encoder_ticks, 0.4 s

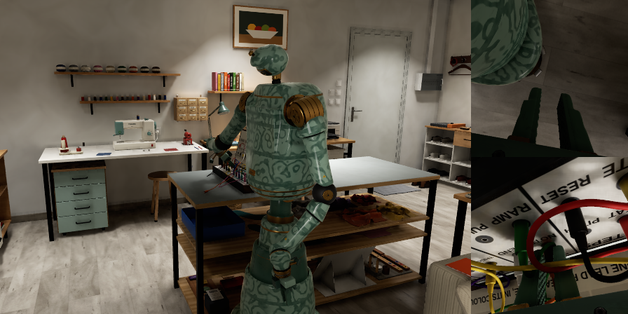R joints 22 39 106 50 -35 -107 131, -64 -704 868, -64 17 -75, -26 -97 0, 10. L joints -13 11 -16 60 27 -61 27, 105 260 554, -19 0 -98, -1 100 0, 20. Torso joints 416. Base. Camera 807 1411 1404, -37 -91 -20, -93 38 1
2299,2489,3251,2612,1647,833,3542,10,1896,2169,1870,2736,2357,1355,2355,20,416,0,0,2048

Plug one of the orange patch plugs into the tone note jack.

2300,2495,3254,2603,1645,829,3547,0,1895,2169,1870,2738,2356,1354,2356,20,416,0,0,2048
